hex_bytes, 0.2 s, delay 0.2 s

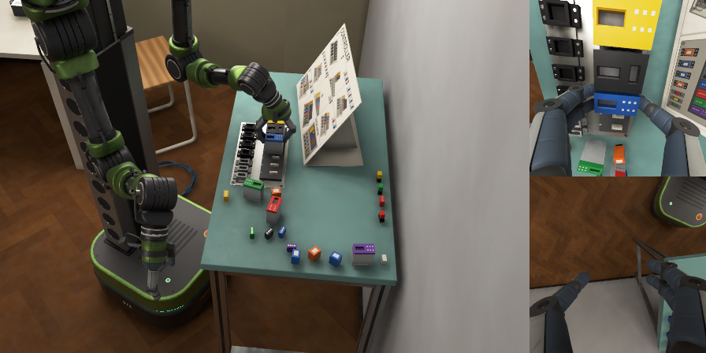R -238 1150 746, 0 100 0, 14 0 99, 79, tips 0 -49 146, 12 48 147, -12 48 147. L 40 1233 1325, -2 100 0, 99 2 -10, 49, tips 0 32 144, 12 -34 146, -12 -34 146. Base. Camera 1303, 0 73 68, 100 -1 0

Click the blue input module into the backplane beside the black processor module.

8008008008008008005CA8008008008008008008008008008028007EF800800800BA4800800800800800800800800800800800800
